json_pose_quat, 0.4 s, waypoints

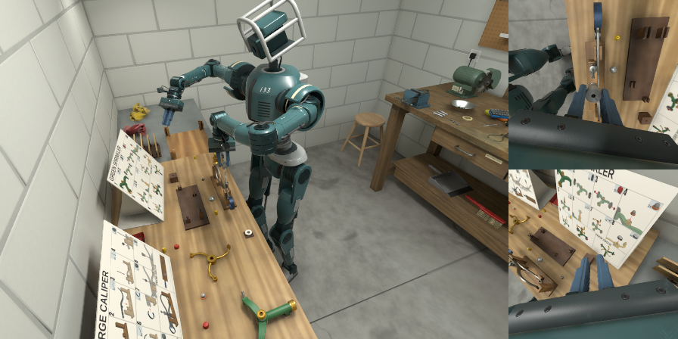R 421 -342 277, 60 35 -72, 49 -87 -1, 13. L 330 32 197, 1 1 -100, 85 -52 0, 24. Base. Camera 822 936 896, -48 -66 -58, -80 60 -2
{"right": {"position": [0.421, -0.342, 0.277], "rotation": [0.100, -0.897, -0.235, -0.361], "gripper": 0.013}, "left": {"position": [0.330, 0.032, 0.197], "rotation": [0.001, -0.872, -0.490, -0.005], "gripper": 0.024}, "base": [0.000, 0.000, 0.000]}

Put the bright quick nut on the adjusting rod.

{"left": {"position": [0.333, 0.042, 0.195], "gripper": 0.000}, "base": [-0.001, 0.000, 0.000]}
